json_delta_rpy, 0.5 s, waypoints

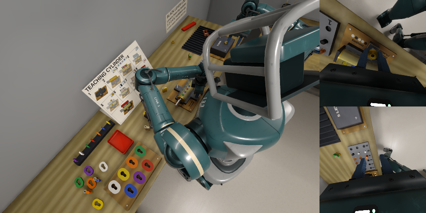R 351 -435 220, 1 1 -100, -94 -33 -1, 40. L 281 -126 67, 0 0 -100, -63 77 0, 26. Base. Camera -1 299 823, 41 -23 -88, -59 -81 -7

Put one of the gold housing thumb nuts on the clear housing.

{"left": {"position": {"x": 0.3, "y": 0.7, "z": -11.7}, "grip": 0.00}}
